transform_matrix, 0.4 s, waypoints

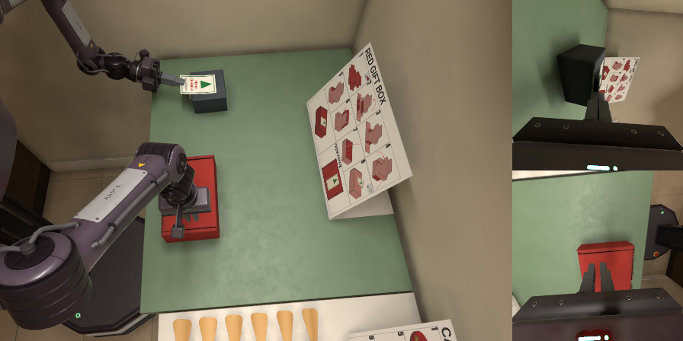R 482 -77 161, 0 0 -100, -100 0 0, 9. L 442 411 89, 95 -24 -20, 21 1 98, 0. Base. Camera 615 -415 1055, 4 45 -89, 100 -9 0
right matrix: 0.003 -1.000 0.004 0.482 -1.000 -0.003 -0.001 -0.077 0.001 -0.004 -1.000 0.161; gripper: 0.009
left matrix: 0.238 0.210 0.948 0.442 0.970 0.005 -0.245 0.411 -0.056 0.978 -0.202 0.089; gripper: 0.000
base: 0.000 0.000 0.000

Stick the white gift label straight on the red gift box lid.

right matrix: 0.003 -1.000 0.005 0.481 -1.000 -0.003 -0.002 -0.077 0.002 -0.005 -1.000 0.162
left matrix: 0.238 0.210 0.948 0.418 0.970 0.005 -0.244 0.410 -0.056 0.978 -0.203 0.140
base: 0.000 0.000 0.001
